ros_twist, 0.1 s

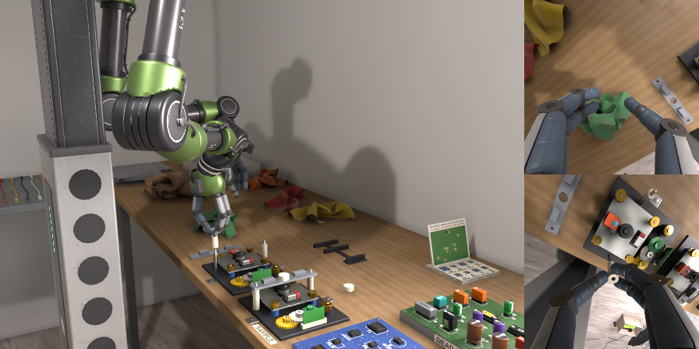R 179 -61 922, 7 -7 -100, 58 -81 10, 4, tips 0 -12 146, 12 8 146, -12 9 146. L 360 172 947, 27 -5 -96, -69 -70 -16, 34, tips 0 26 145, 12 -25 146, -12 -25 147. Base. Camera -282 -1184 1330, 46 86 -22, 88 -47 -2

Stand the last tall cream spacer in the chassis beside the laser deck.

right_twist: {linear: {x: 0.001, y: -0.003, z: -0.018}, angular: {x: 0.03, y: -0.03, z: 0.01}}
right_gripper: {position: 0.000}
right_thumb: {thumb_x: 0.000, thumb_y: 0.000, thumb_z: 0.000}
right_index: {index_x: 0.000, index_y: 0.000, index_z: 0.000}
right_middle: {middle_x: 0.000, middle_y: 0.000, middle_z: 0.000}
left_twist: {linear: {x: 0.000, y: 0.000, z: 0.000}, angular: {x: 0.00, y: 0.00, z: 0.00}}
left_gripper: {position: 0.034}
left_thumb: {thumb_x: 0.000, thumb_y: 0.000, thumb_z: 0.000}
left_index: {index_x: 0.000, index_y: 0.000, index_z: 0.000}
left_middle: {middle_x: 0.000, middle_y: 0.000, middle_z: 0.000}
cmd_vel: {linear: {x: 0.000, y: 0.000}, angular: {z: 0.00}}
